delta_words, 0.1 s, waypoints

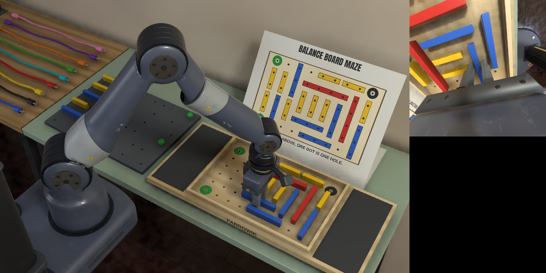R 120 1071 908, -1 100 -1, -55 -1 -83, 19. Base. Camera 1130, -1 68 73, 100 2 0

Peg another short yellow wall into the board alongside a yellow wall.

R left 15 up 26 away 12 tipaway 0 B500500500
